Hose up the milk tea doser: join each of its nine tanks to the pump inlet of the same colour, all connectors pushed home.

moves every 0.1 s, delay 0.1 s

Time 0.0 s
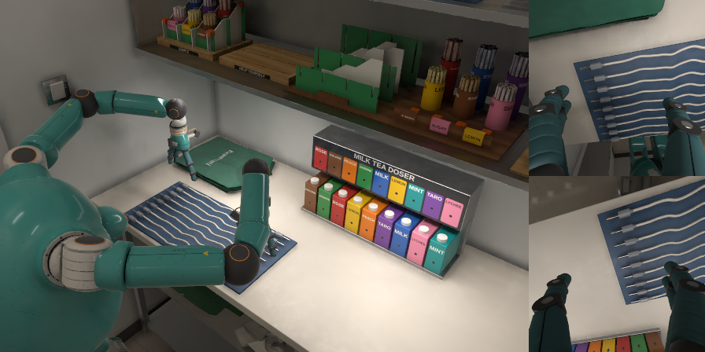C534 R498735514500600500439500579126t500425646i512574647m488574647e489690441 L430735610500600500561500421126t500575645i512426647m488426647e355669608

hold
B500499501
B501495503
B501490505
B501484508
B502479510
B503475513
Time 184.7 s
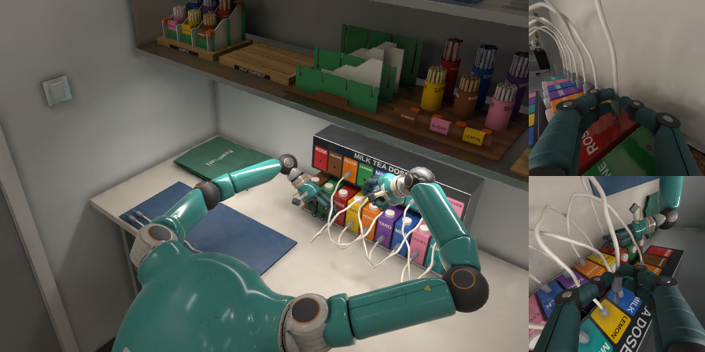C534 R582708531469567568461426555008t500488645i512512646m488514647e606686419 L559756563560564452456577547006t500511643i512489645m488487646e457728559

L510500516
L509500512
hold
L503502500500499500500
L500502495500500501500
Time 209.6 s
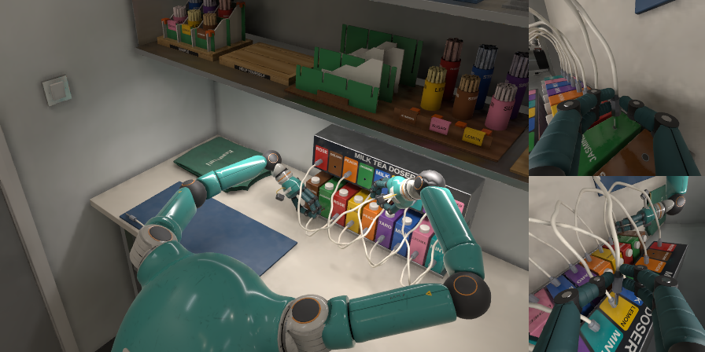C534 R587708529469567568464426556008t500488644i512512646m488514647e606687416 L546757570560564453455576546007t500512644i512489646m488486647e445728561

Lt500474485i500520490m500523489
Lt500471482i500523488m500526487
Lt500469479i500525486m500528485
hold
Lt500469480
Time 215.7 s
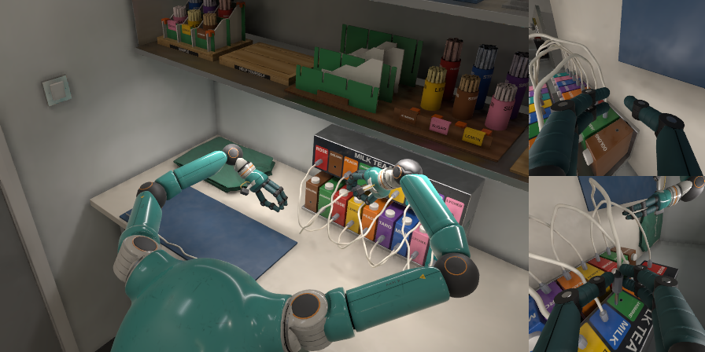C534 R569708541458567562455426550008t500488644i512512646m488514647e605688433 L512747568567564463448576539019t500519646i512482646m488482646e411724550

B485495560
B488496550
B492497535
B495498519
hold
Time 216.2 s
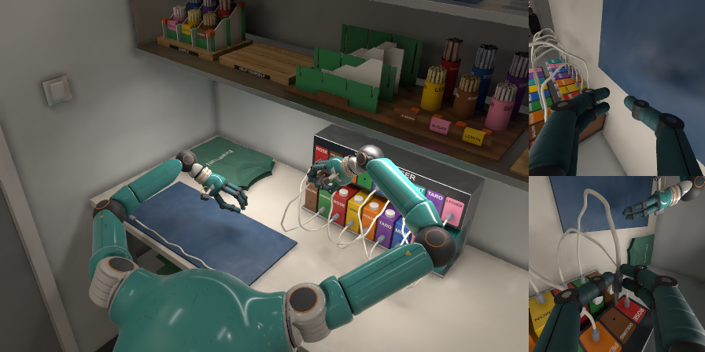C534 R543708551447567552446426539008t500488644i512512646m488514647e601687454 L482746566574564478441576527019t500519646i512482646m488482646e386724528

hold
hold
hold
hold
R510500497
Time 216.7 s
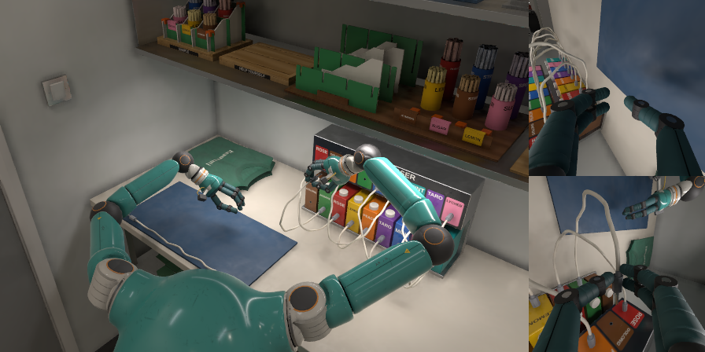C534 R542708552446567551445426539008t500488644i512512646m488514647e600687454 L481747566574564479441576526019t500519646i512482646m488482646e386724527

R521500495
R533500492
R541500491500500499500
R545502492497500496500
R543506495493499492500
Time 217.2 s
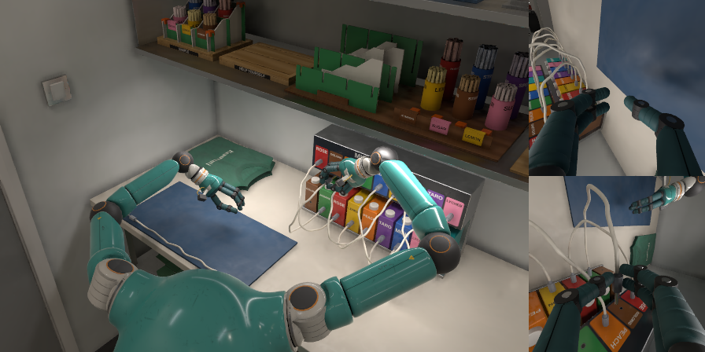C534 R555708549447567552445426539008t500488644i512512646m488514647e603689448 L481747566574564479441576526019t500519646i512482646m488482646e386724527

R531509501490499489500t500512495
R518511506488500487500t500513494i500490496m500487495e490491523
R509511509488501486500t500515493i500489495m500486494
R506511510488501486500t500514494i500490496m500487495
R507511511490500488500t500512495i500491497m500488496
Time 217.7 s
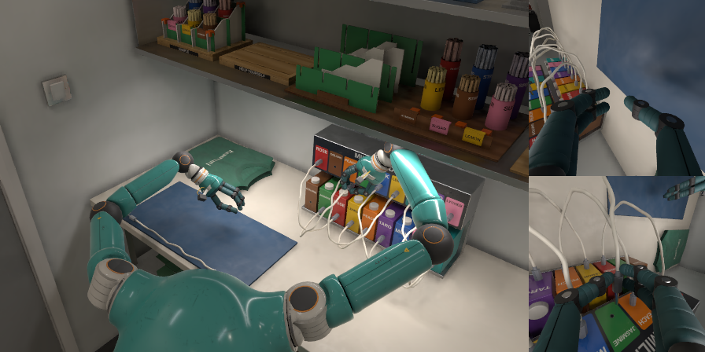C534 R570714549461584537432447550008t500488644i512512646m488514647e599687456 L481746566574564479441576527019t500519646i512482646m488482646e386723527

R508507513493500491500t500511496i500492497m500489496
R508505511496500495500
R507502509
R505501506
R503500503
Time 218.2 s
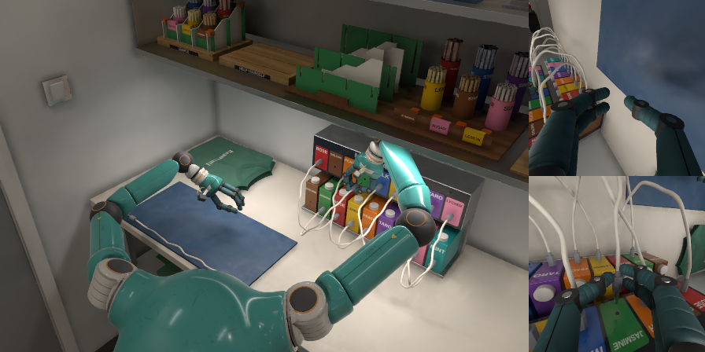C534 R575718555474593527425463555008t500488645i512512646m488514647e593686468 L481747566574564479441576526019t500519646i512482646m488482646e386724527

R501500501
hold
hold
hold
R502499503t500518491i500487494m500483493
R504499505501501499500t500523488i500482492m500479491
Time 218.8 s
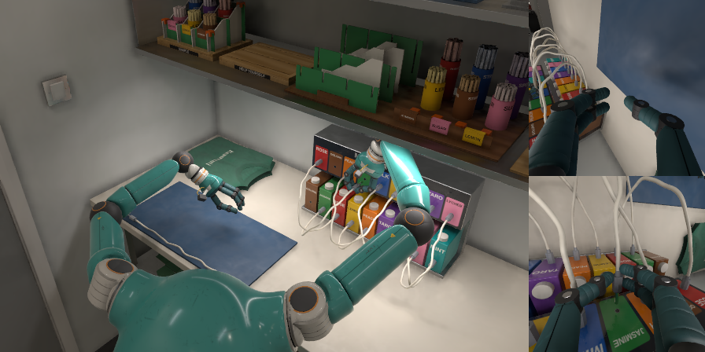C534 R575718556474593527425463555008t500488645i512512646m488514647e593686468 L481747566574564479441576526019t500519646i512482646m488482646e386724527

R504499505t500523487m500479490
R505499505t500523487
R504500505m500479490
R503501505
R503500504
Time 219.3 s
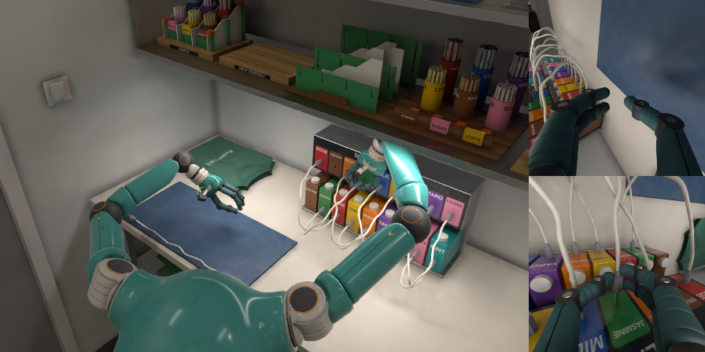C534 R578717558475593528426463555007t500489644i512511646m488514647e591686471 L481747566574564479441576526019t500519646i512482646m488482646e386724527

R503500503
R502500501
hold
hold
R505500505t500526485i500479490m500476489
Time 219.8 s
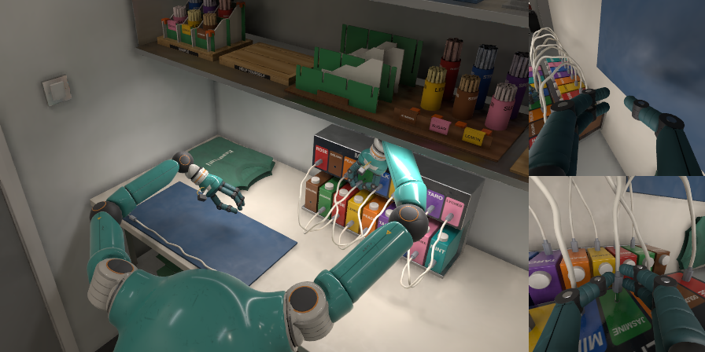C534 R579717560475593528425463555007t500489644i512511646m488514647e591686472 L481747566574564479441576526019t500519646i512482646m488482646e386724527

R509500510t500529482i500477488m500474487
R511502511501501500500t500531480i500475487m500472485
R513503510501502499500t500534476i500472484m500468482
R515502512t500537473i500469482m500465480
R515502513t500538470i500468480m500464478
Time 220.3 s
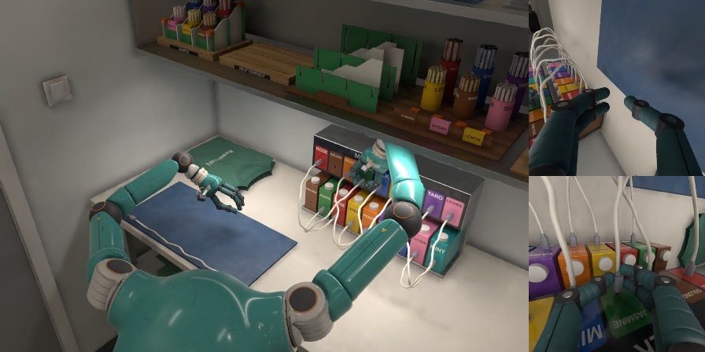C534 R582717563475593528426463555006t500490644i512511646m488514647e588687476 L480746566574564479441576527019t500519646i512482646m488482646e386724527

R511502509t500537471
hold
R501505503500500500500t500531476i500471482m500467480
R497504500
R496504499
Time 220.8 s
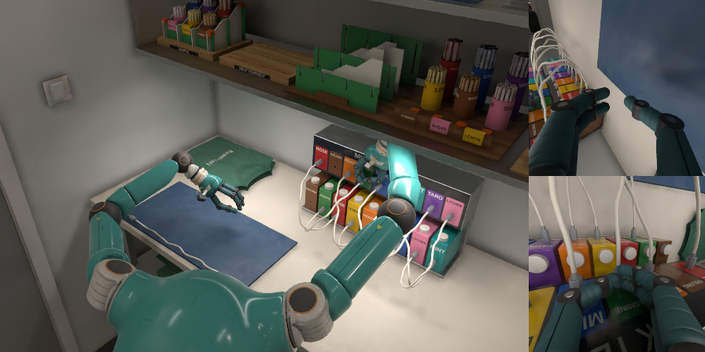C534 R584716565475592529426462555000t500495641i512509645m488511646e586686479 L480746566574564479441576527019t500519646i512482646m488482646e386724527

R496504500499499500500
hold
hold
R498502500500499500500
R499500499500500500500t500522485i500478488m500475487
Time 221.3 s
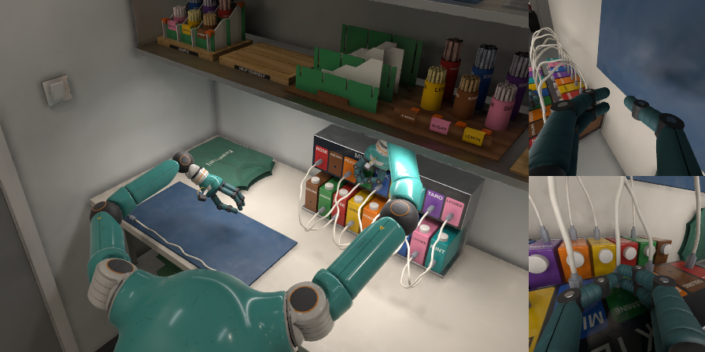C534 R584716565475592529426462556000t500495641i512509645m488511646e586686478 L481747566574564479441576526019t500519646i512482646m488482646e386724527

Rt500503498i500495497m500492496
Rt500488504i500508501m500505500
Rt500483506i500513503m500509501
R499503499t500481506i500511503m500511502
R494498492t500492503m500508502 L495499500500498501500
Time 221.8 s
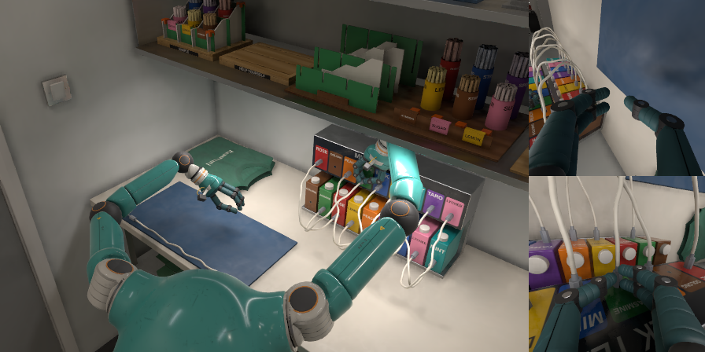C534 R584716564475592529426462556002t500491642i512510644m488511645e587686477 L481746566574564479441576527019t500519646i512482646m488482646e386724527

R489495485501500501500t500499501m500502501e513496479 L489498500499496503500
R485491480505500505500t500502500m500499500e520498470 L484497501498494505500
R484489479508499510500e522502465 L480497502498492506500
R486488481510499513500 L477497501498491507500
R485487482511500514500 L474497502498490507500
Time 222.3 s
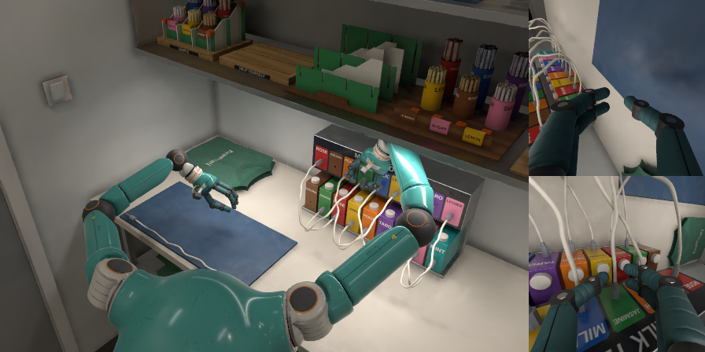C534 R578713557468588535429453553021t500481646i512517646m488519647e595686465 L474745567571569484434573519019t500519646i512482646m488482646e380721525

R478487478510503513500 L474496502498490507500
R469489473508506512500 L474497502498490507500
R462492470503508509500 L475496502498490507500
R459496469499510506500 L475496502498490508500
R457499470496511503500 L474496502498491508500e487485491
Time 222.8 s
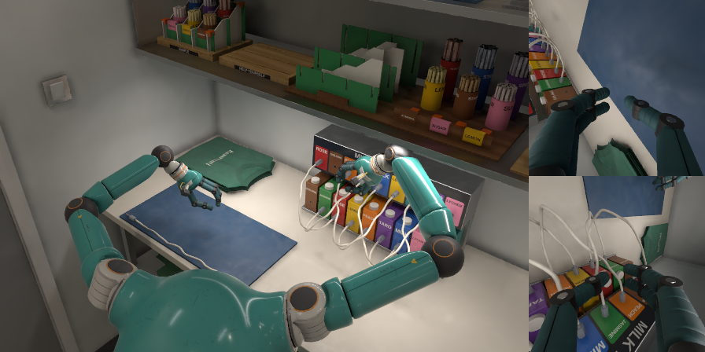C534 R563706544455573551446432549020t500481646i512517646m488518647e604688444 L459744568563577494423563503019t500519646i512482646m488482646e371715520

R456501470493512501500 L474496502498490507500
R456503472492513500500 L475496502498490507500
R457505474491514500500e495489509 L474496502498490508500
R459507477490515500500e492486517 L474497502497490508500
R462508480490516499500 L475497503497490507500
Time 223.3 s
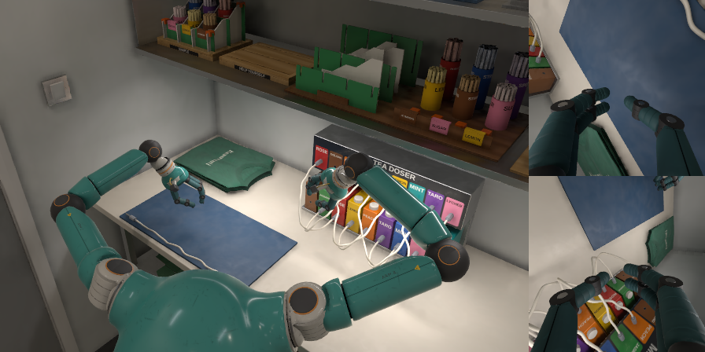C534 R539707527466578552461438568020t500481646i512517646m488518647e603685441 L445742569551586502415551485019t500519646i512482646m488482646e364708515

R464510483490516499500 L475497503498490507500
R465510485490515500500 L475496502498490507500
R467510487490515500500 L475497502498490508500
R468511488490516499500 L474497503498490508500
R470513490490516499500e473481531 L474496503498490507500
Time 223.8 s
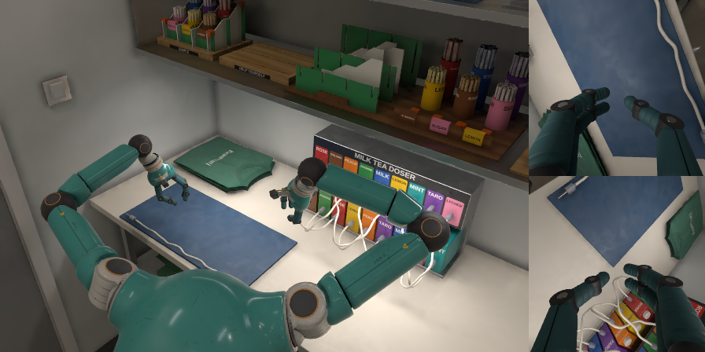C534 R520712518482588545483452586020t500481646i512517646m488518647e595677457 L430740571538592507414538466019t500519646i512482646m488482646e360704511

R470513491490515500500 L475496502498490507500
R471512491490515500500 L475497502498491508500
R472513493490516500500 L475497503498490508500
R473514494491516500500 L475497503498490507500
R474514494491515499500 L475497502498490507500
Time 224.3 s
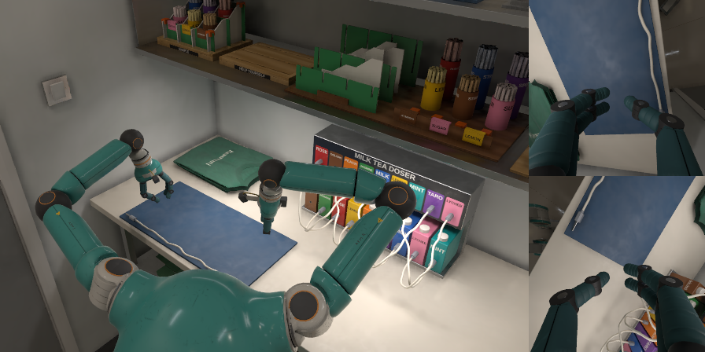C534 R504720512495595531510470595020t500481646i512517646m488518647e579668473 L416738572523597509418524449019t500519646i512482646m488482646e359701509

R474514494491515499500 L474496502498490508500e499492497
R473514494491516500500 L475496503498490508500
R473514494491516500500 L475498503498490507500
R474514495491515500500e469497515 L475501503497490507500
R474516495491515500500 L475506503497490508500
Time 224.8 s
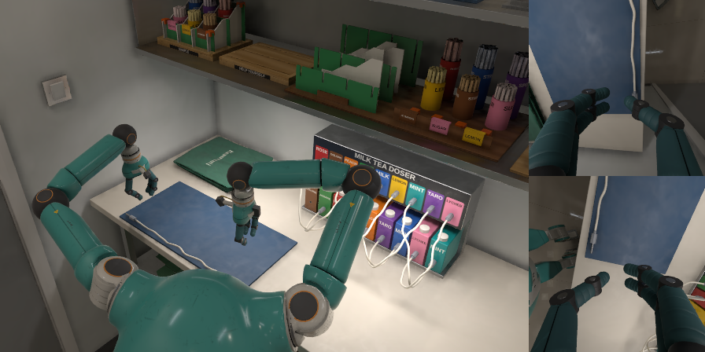C534 R489728508504599514538486591020t500481646i512517646m488518647e560665485 L401736574507599508427511433019t500519646i512482646m488482646e358698508

R475520494492515500500 L477512502498491507500
R478531495493513500500 L483522502499493505500
R482540496494511500500 L490530502500496503500
R490538498496506500500 L496529501
R497530500 L499522500
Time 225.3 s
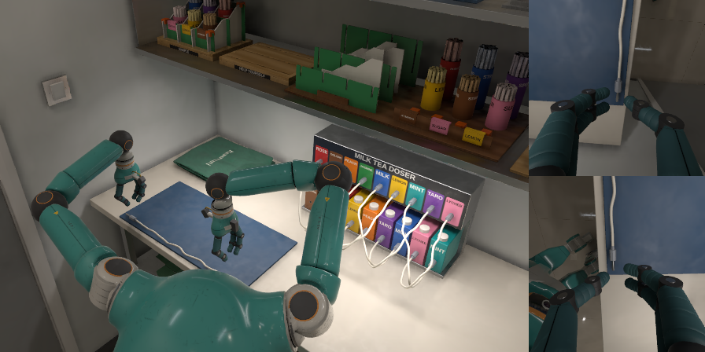C534 R477742505506600498560498580020t500481646i512517646m488518647e546670494 L390746575496600505437501423019t500519646i512482646m488482646e357700507

R500521499 L501514500500500500500
R501514499e499503502 L501509500
R501508500 L500506500
R500504501
L500501500
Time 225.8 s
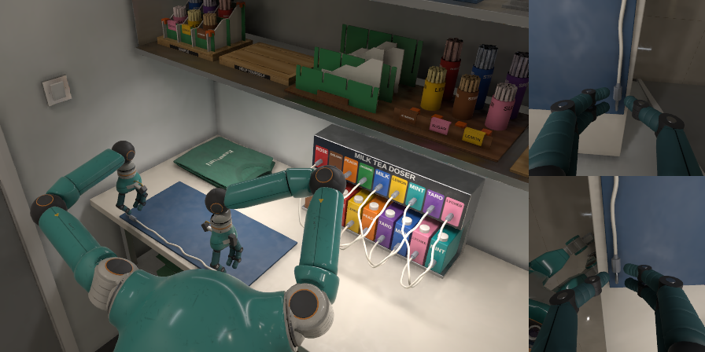C534 R476753505506600496561499579020t500481646i512517646m488518647e544674497 L390753575495600505437501423019t500519646i512482646m488482646e356703507

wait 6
L501500500
hold
hold
hold
R498507504 L501508502500501500500
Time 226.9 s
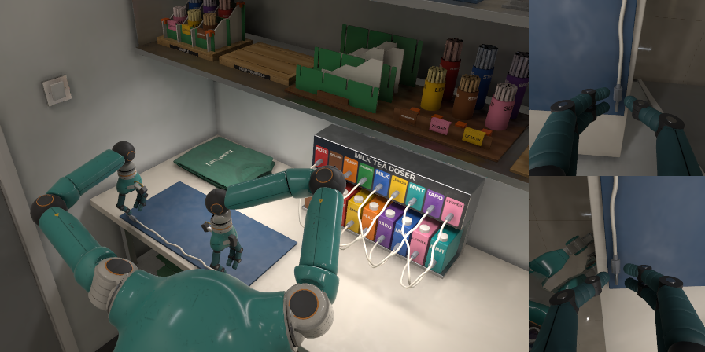C534 R476754505506600496561499579020t500481646i512517646m488518647e544674498 L391754575496600505437501423019t500519646i512482646m488482646e356703507

R496513507 L501516503500502500500
R497514505 L501518503
R499512502 L500514501
R500512500 L501511500
R501511500 L501510501
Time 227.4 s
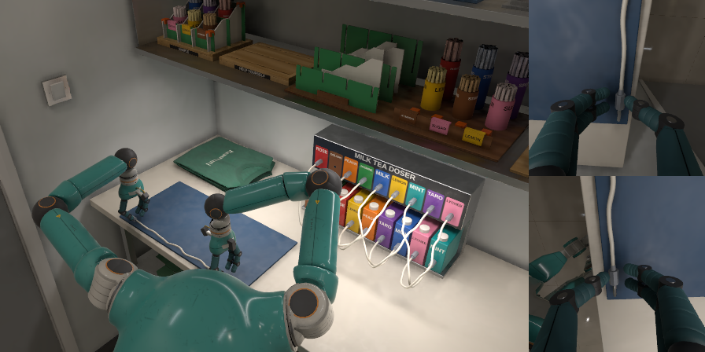C534 R475760507506600496561499579020t500481646i512517646m488518647e542678500 L391761576496600505435501424019t500519646i512482646m488482646e356705507

R501510501 L501510502
R501509502 L501509502e501500502
L501506501
R501505502
hold
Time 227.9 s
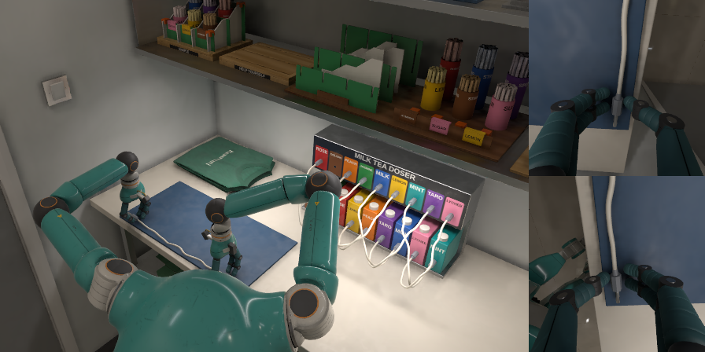C534 R475763507506600497561499579020t500482645i512517646m488518647e542680501 L391764576495600506435501424019t500518645i512482646m488482646e357706508

Ri500501501
Rt500501500i500499501m500498500 Li500499500m500499500
Rt500506498i500496499m500495498 Lt500494498i500504499m500504499
Rt500513495i500491497m500490497 Lt500488495i500510497m500510497
Rt500518492i500487495m500487495 L500505501500500500500t500483493i500513495m500513495
Rt500513494i500490497 Li500510497
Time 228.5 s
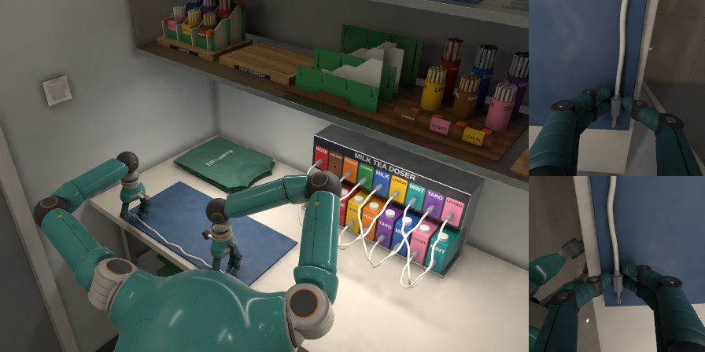C534 R475763507506600497561499579012t500486644i512514645m488515645e542680501 L392764576496600505435501424012t500514643i512485645m488485646e357706508

Rt500513495 Li500509497m500511496
Rt500512495
Lt500488495
Rt500513495i500491497m500488496
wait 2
R504494504501498499500 L502497503500502500500
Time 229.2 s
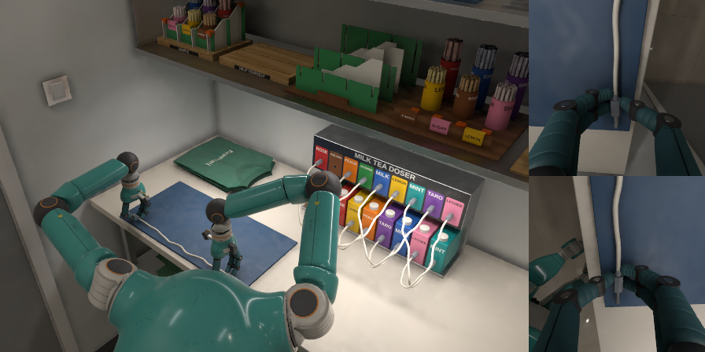C534 R475763507506600497561499579008t500488643i512512644m488515646e542680501 L392764576496600506435502424008t500512643i512488644m488485645e357706508

R508484508503496499500 L504489506500503498500
R511472512504494500500 L508479509500505497500
R514463514505493500500t500513494i500489497m500487496e516481486 L510472510500507496500
R517458516506491500500e518479483 L512469512501508495500
R519458515508488500500e521482482 L512467513501508495500
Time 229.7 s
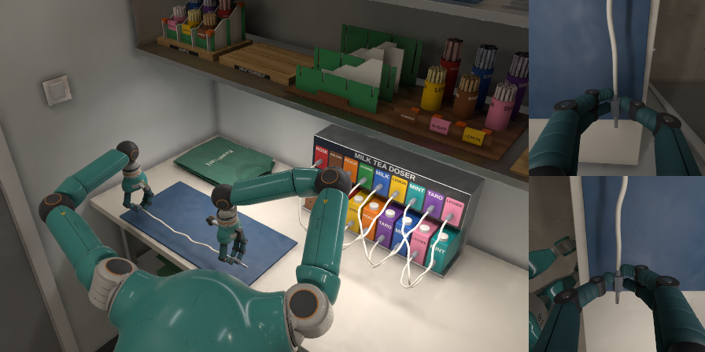C534 R481750513506600505553493584008t500488644i512512645m488514646e547674497 L395754581502600506429505430008t500512643i512488645m488485645e359705511

R520463512509486500500t500514494i500489496m500486495e524486482 L516467509501509494500
R520470508509484500500e525490482 L520469503501509493500
R518476504508484501500 L523473496502509493500
R517479502508484501500 L525476491502510492500
R517481502508483501500 L527479486503510491500
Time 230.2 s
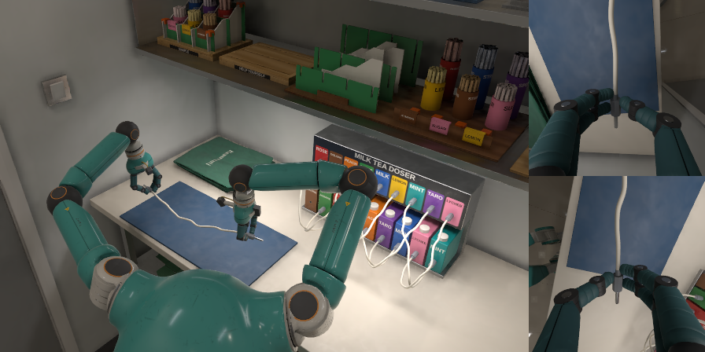C534 R491732519501598522528479594008t500488644i512512646m488514646e561668487 L406738583515599507419517443008t500512643i512488645m488485645e365701514

R517484501508484501500t500515493i500489495 L528483483503509491500
R517486500508484501500 L529486480502509491500
R516487500508483501500 L529488479502509491500e492497492
R516488499508483501500 L529489478503508491500
R516488498508484501500 L529490477503508491500
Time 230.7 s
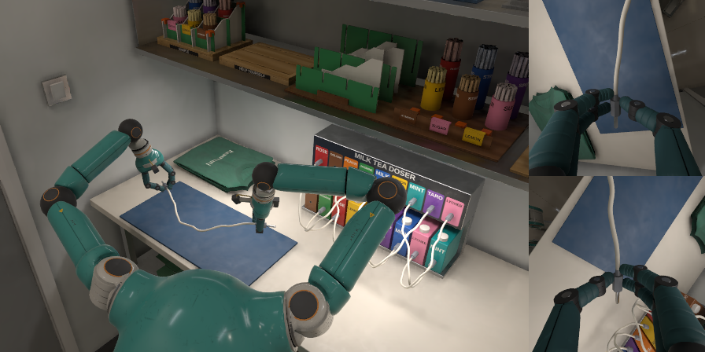C534 R500724520489593535498464593008t500488644i512512646m488514646e576669477 L423729573533594508415533459008t500512643i512488645m488485645e362699511

R516488498507484501500 L529492476502508491500
R516489499507484502500 L528492476502508491500
R516489499508484502500e522509473 L527493476502508491500
R515488498508483501500 L528493476503508491500
R515488498508483501500 L528493475503508491500
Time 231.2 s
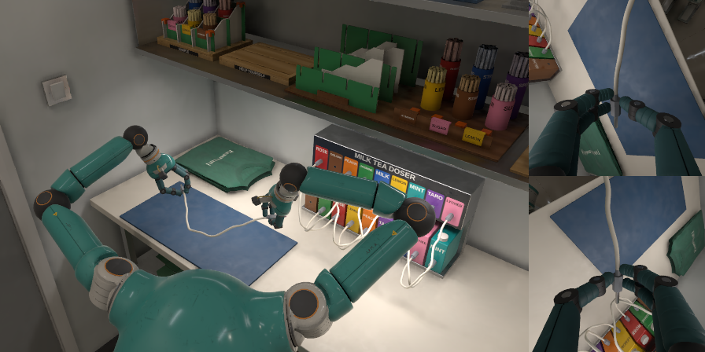C534 R509717519474586543472450582008t500488644i512511645m488514646e590675464 L439724559549587507417549474008t500512643i512488644m488485645e358700508

R516489499507484501500 L528493475502508491500e497500497
R516489500508484501500 L528493476502508491500e499500499
R516489499508484502500 L527494477502507492500e500500500
R513490499506486501500 L524494480502506493500e501503502
R510492500505489501500 L519495484502505494500e502504503
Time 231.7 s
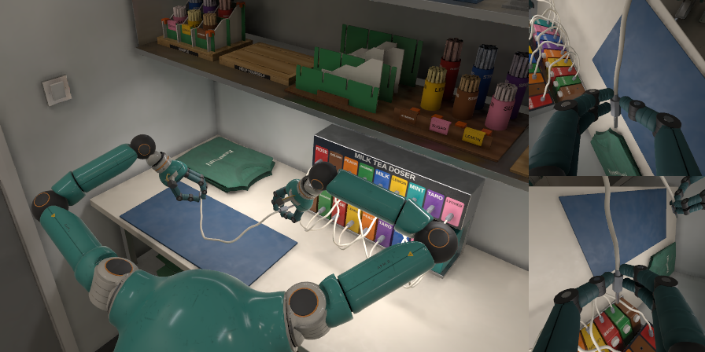C534 R517710518458579545451438562008t500488644i512511645m488514646e600681450 L455720546563578503423563489008t500512643i512488644m488485645e357700507

R507495500504491501500 L513497489501504496500e501503502
R505497500503494500500 L509498493501503497500e501500501
R503498500 L505499496500502498500
hold
hold
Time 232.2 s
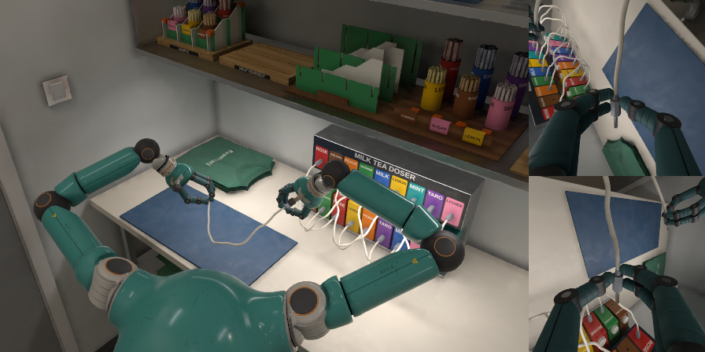C534 R520708518452576544445435552008t500488644i512511645m488514646e602683444 L460719541568574500427568494008t500512643i512488644m488485645e358701508

L500500500
B500500499
B502503492
B506507479
B510511464
B513515451
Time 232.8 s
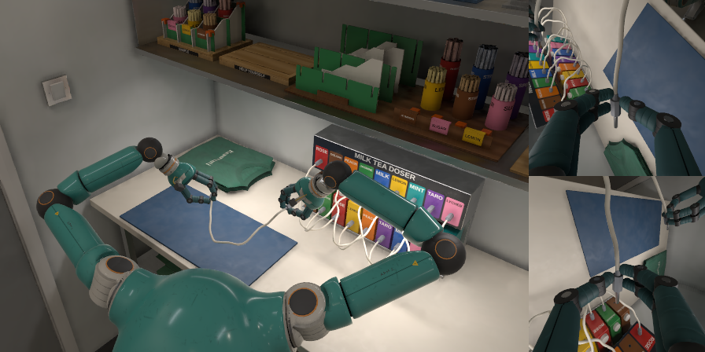C534 R522708518454576546446435554008t500488644i512511645m488514646e601683442 L463719542568574498426568496008t500512643i512488644m488485645e359701513

B515519441
B517521434
B519522429
B519522429
B518521432
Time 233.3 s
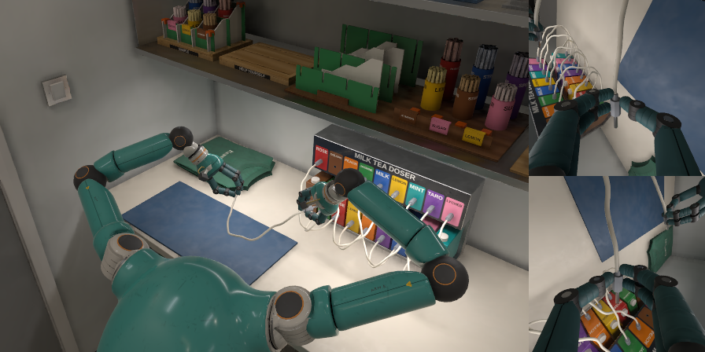C534 R535708514466576555460435565008t500488644i512511645m488514646e596683421 L484719551566574483428568513008t500512643i512488644m488485645e376701546

B517519438
B514516447
B511513459
B507509472
B503504486
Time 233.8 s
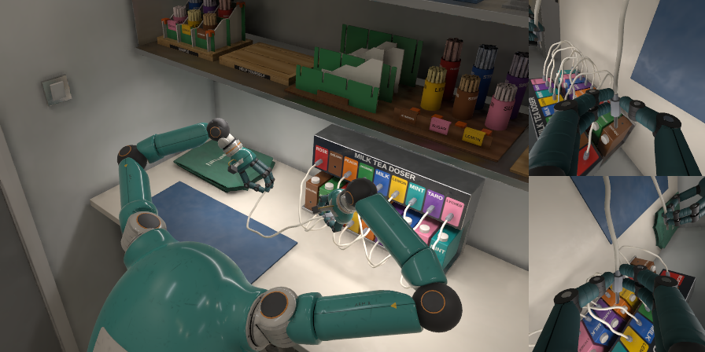C534 R548708507479576561475435572008t500488644i512511645m488514646e586683404 L506719555560574469432568529008t500512643i512488644m488485645e400701573

hold
hold
hold
hold
hold
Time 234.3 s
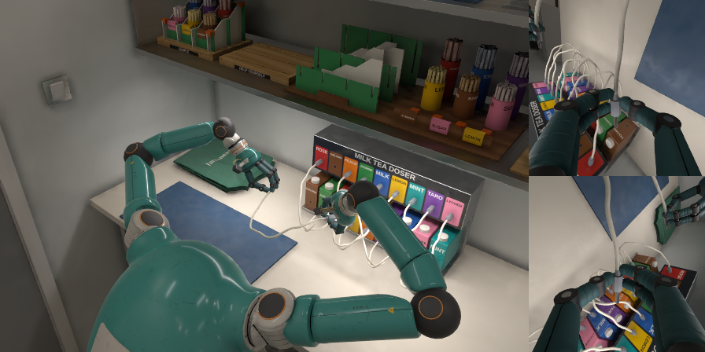C534 R549708506480576562477435573008t500488644i512511645m488514646e585683402 L508719555559574467433568530008t500512643i512488644m488485645e402701576

hold
R504500504501499500500 L500510500
R509500509502498500500 L500522501
R513501515502497500500 L500534502
R516500519503496500500 L501542504500501499500
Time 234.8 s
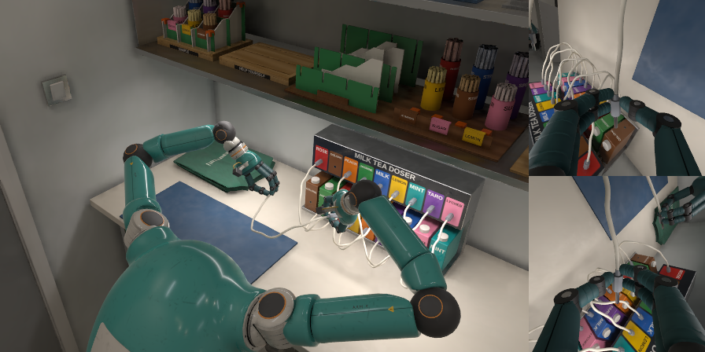C534 R551708508479575562476434571008t500488644i512511645m488514646e585684402 L508723555559573467433568530008t500512643i512488644m488485645e401703576

R518500521504495500500 L507545511500504497500
R520500523504495499500 L515544518501507496500e508522504
R520500523504495499500 L522539526501510494500
R520500523504495500500 L527534530501512493500
R518501521504495500500 L527528528501511493500
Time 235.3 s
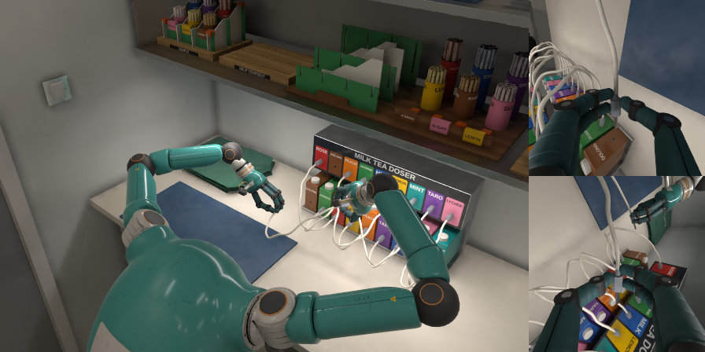C534 R561708520474571565469430564008t500488644i512511645m488514646e587685410 L514746563561570461441572537008t500512643i512488644m488485645e404714577

R516500518504496500500 L526521525501509494500
R513500514503497500500 L523514519501506496500
R510499511502497500500 L521507513501503497500
R507500508502498499500 L517502508
R505500506 L513500504500500500500
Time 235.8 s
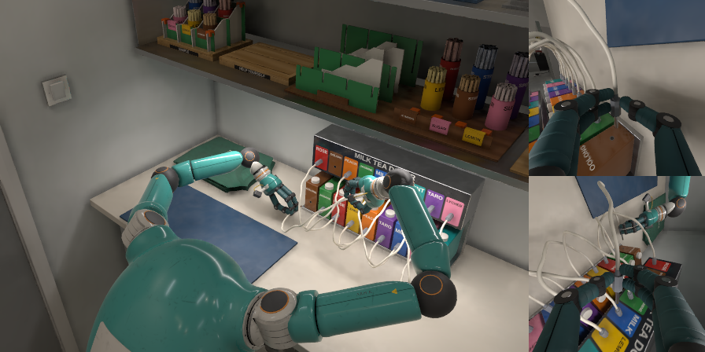C534 R569708529468568567465426558008t500488644i512511645m488514646e589688418 L527757574560564453455577546008t500512643i512488644m488485645e421727579

R503500503501499500500 L508500502
R502500502 L504500502
hold
hold
hold
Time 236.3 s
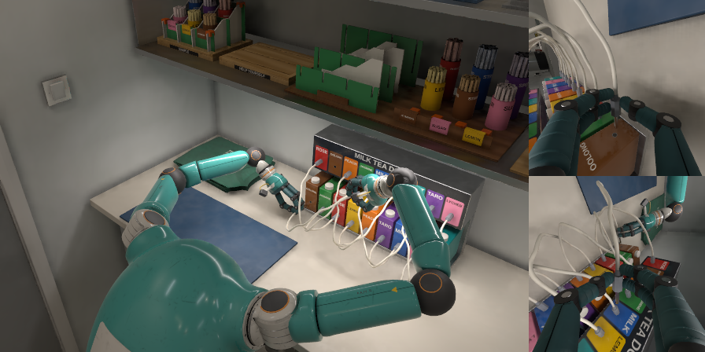C534 R570708531468567567463426556008t500488644i512511645m488514646e590688419 L531757576560564452455577546008t500512643i512488644m488485645e426727578

hold
L503500502t500484492i500512495m500515494
L505499504501500500500t500474485i500520491m500523490
L506499505t500472483i500522489m500525488
L505500506500500499500i500522489m500525488e505497501
Re499498499 L504500505500500499500t500474484i500521490m500524489e505497502
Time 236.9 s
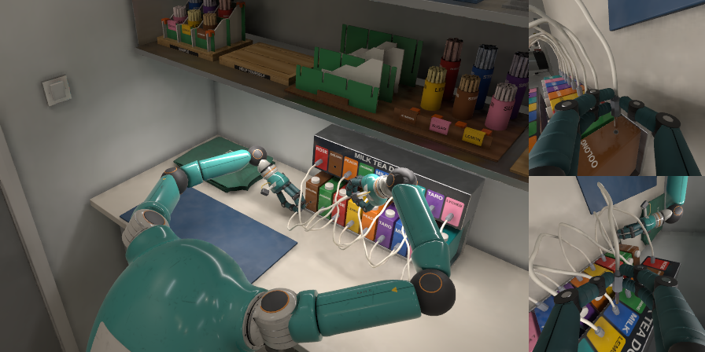C534 R570708531468567567463426556008t500488644i512511645m488514646e590688419 L533757577560564453455576546007t500511643i512489644m488486645e428727578

L503499505t500479489i500517493m500519492
L503498504t500481490i500515494m500518493
L503500503m500518492
hold
hold
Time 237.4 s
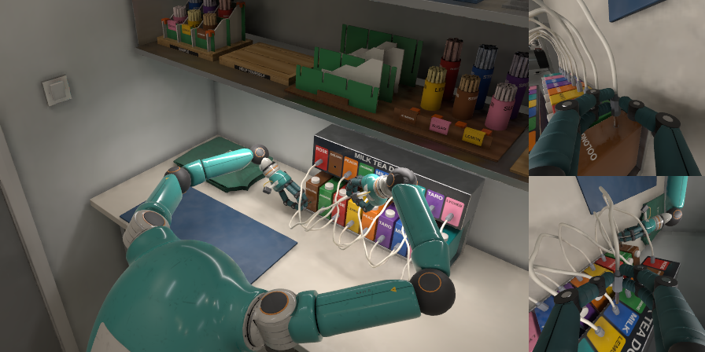C534 R570708531468567567463426556008t500488644i512511645m488514646e589688419 L535757580561564453455577546007t500511643i512488645m488486646e431726579

hold
L505500505t500475486i500520490m500523489
L509500510t500474485i500521490m500524489
L509500512501499500500m500524488
L508500513501498499500t500472483i500523489m500526487
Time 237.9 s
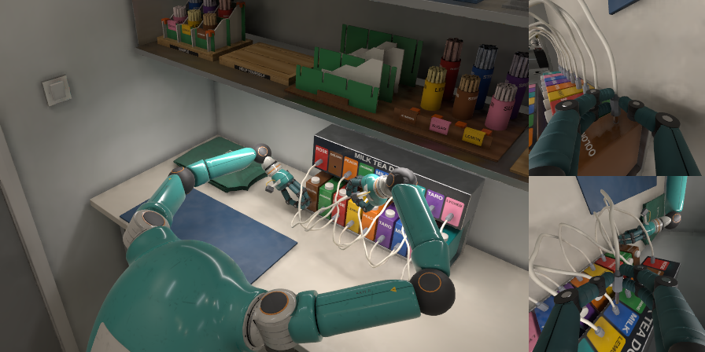C534 R570708531468567567463426556008t500488644i512511645m488514646e589688419 L537757582561564453455576546006t500511643i512488645m488486646e434726578

L508500513501498499500t500469479i500526486m500529485
L510500515t500466475i500529483m500532482
L508500511t500465473i500531482m500534480
Lt500465474
L501499503500499500500m500534481
